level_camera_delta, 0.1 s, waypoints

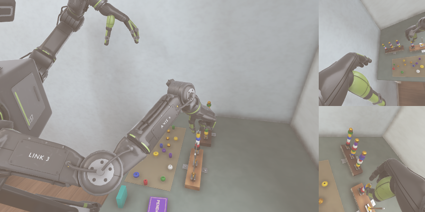R 132 406 573, -7 98 16, 92 0 40, 9, tips 15 29 125, 15 64 125, 6 44 74, -10 40 66, -21 39 59. L -153 105 759, 0 100 0, -97 0 -24, 96, tips 15 12 123, 21 -106 124, 4 -106 125, -13 -107 122, -28 -104 102. Base. Camera 544, -2 47 88, 100 4 0

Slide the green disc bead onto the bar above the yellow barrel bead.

R440520560500500501504t500498500i500503500m501500499r500500500l499500499 L499500500500500500500 B500499500
